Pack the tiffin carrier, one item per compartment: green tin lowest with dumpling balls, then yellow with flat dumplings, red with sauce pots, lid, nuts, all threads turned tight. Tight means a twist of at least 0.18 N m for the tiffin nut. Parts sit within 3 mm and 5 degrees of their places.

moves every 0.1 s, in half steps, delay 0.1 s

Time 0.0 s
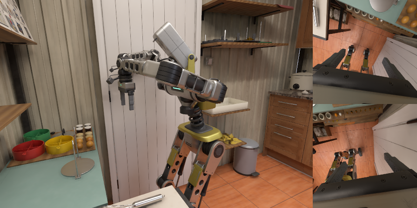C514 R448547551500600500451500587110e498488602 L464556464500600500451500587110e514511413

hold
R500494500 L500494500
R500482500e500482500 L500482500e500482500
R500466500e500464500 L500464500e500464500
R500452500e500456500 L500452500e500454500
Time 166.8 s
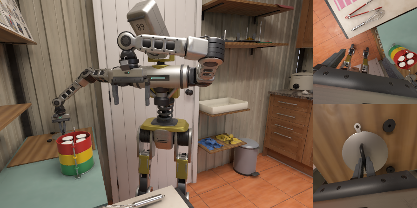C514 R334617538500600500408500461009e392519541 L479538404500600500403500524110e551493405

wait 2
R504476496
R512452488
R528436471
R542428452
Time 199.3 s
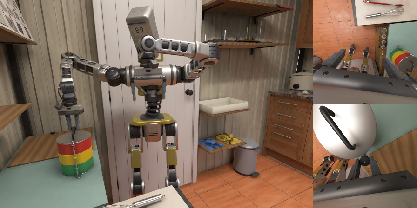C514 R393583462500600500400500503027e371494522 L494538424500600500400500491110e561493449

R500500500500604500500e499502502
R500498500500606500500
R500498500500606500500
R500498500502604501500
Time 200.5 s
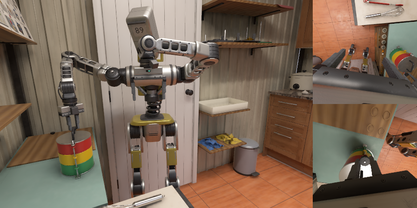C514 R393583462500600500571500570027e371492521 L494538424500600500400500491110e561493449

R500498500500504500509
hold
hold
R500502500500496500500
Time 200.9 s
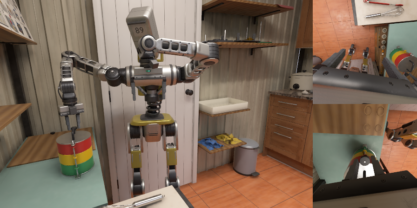C514 R393582462500600500578500562036e371492521 L494538424500600500400500491110e561493449

R500502500500482500500
R500502500500464500500
R500500500500434500500
R500500500500406500500
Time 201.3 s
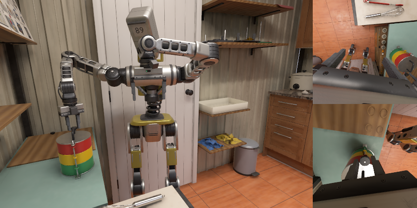C514 R393583462500600500569500573036e371492521 L494538424500600500400500491110e561493449

R500500500500392500500e497508501
R500500500500390500500
R500500500500390500500
R499500502500390500500
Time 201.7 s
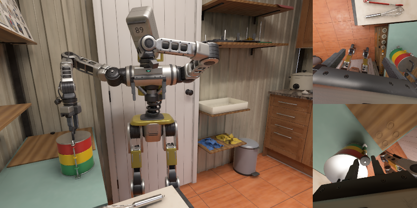C514 R393583462500600500490500600036e371493522 L494538424500600500400500491110e561493449

R500500500500390500500
R500500500500390500500e498508504
R500500500500390500500
R500500500500390500500
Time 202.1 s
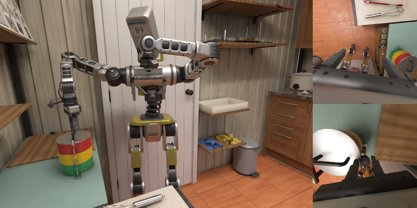C514 R393583462500600500427500568036e371494522 L494538424500600500400500491110e561493449

R500500500500392500500
R500500500500390500500
R500500500500390500500
R500500500500390500500
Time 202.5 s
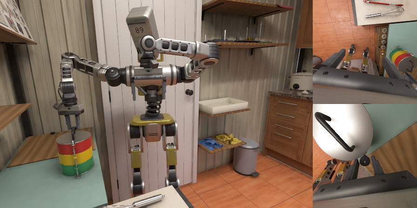C514 R393583462500600500402500482036e371494522 L494538424500600500400500491110e561493449

R500500500500390500500e498510499
R500500500500390500500
R500500500500390500500
R500500500500392500500
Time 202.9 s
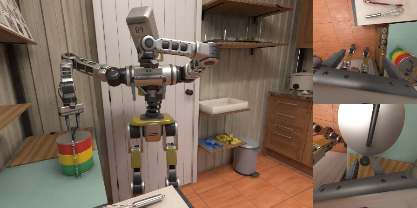C514 R393583462500600500438500422036e370495522 L494538424500600500400500491110e561493449

R500500500500392500500
R500500500500390500500
R500500500500390500500
R500500500500390500500e498508504
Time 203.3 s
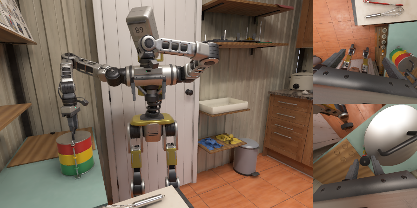C514 R393583462500600500525500403036e370495522 L494538424500600500400500491110e561493449

R500500500500390500500
R500500500500390500500
R500500500500390500500
R500500500498398499500
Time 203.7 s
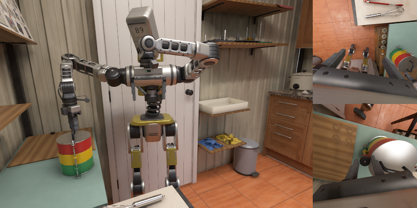C514 R393583462500600501582500443036e370496523 L494538424500600500400500491110e561493449

R500500500498436499500
R500500500500476500500
hold
R500500500500500500488
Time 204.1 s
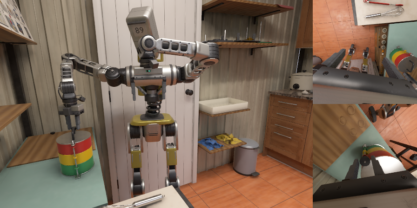C514 R393583462500600500599500490036e370495523 L494538424500600500400500491110e561493449

hold
R500500500
hold
R500500500500502500497
hold
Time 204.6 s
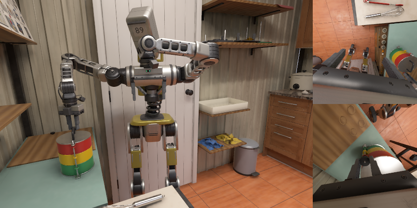C514 R393583462500600500599500489027e370495523 L494538424500600500400500491110e561493449

hold
R500500500500542500500
R500500500500586500500e499504502
R500500500500604500500
